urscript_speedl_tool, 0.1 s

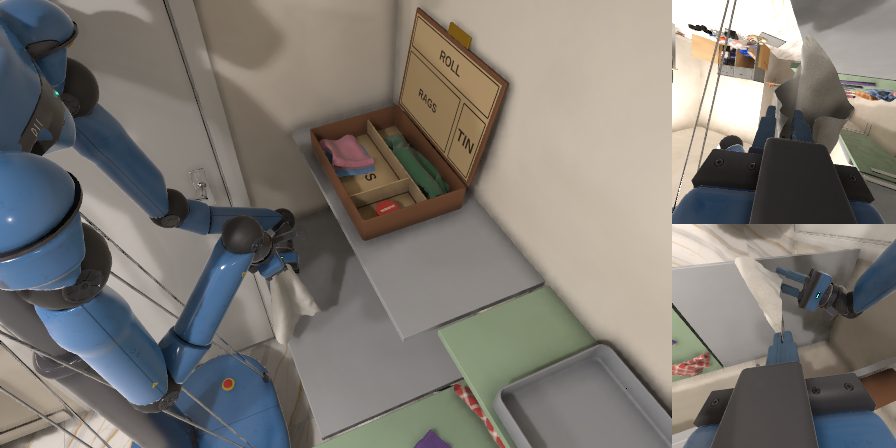R -177 852 617, 13 93 35, -49 -24 84, 2. L -206 1060 661, 1 34 -94, 100 0 1, 25. Base. Camera 1196, -4 75 65, 100 5 0

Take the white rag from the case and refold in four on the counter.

speedl(in_tool([0.000, 0.000, 0.000, 0.00, 0.00, 0.00]), a=5) # right
rq_move(255) # right
speedl(in_tool([0.001, -0.005, 0.011, 0.00, 0.00, 0.00]), a=5) # left
rq_move(188) # left
set_base([0.000, 0.000, 0.00])
